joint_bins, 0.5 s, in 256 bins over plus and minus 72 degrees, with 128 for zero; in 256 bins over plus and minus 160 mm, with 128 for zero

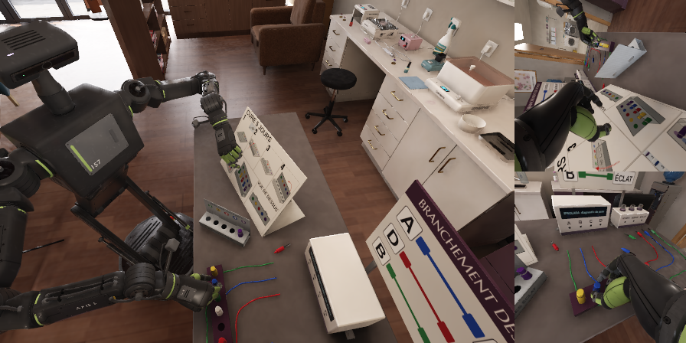R joints 71 48 -82 93 61 -40 66, 589 -143 75, 3 50 -87, 100 -5 0, 11, tips 15 28 124, 15 65 126, 7 44 74, -10 40 66, -21 39 60. L joints 48 70 -40 129 67 -61 -25, 461 242 178, 53 22 -82, -37 93 1, 24, tips 15 -20 124, 15 -74 126, 7 -43 74, -10 -40 66, -21 -39 59. Torso joints 440. Base. Camera 804 -276 842, -29 58 -76, 89 45 0

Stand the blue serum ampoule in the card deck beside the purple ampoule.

127 127 128 128 127 129 129 0 128 135 126 130 120 126 128 128 127 128 128 126 128 128 126 128 128 128 128 128 128 128 64 128 128 128 128 128 128 128 128 128 128 128 128 128 128 128 128 128 128 128
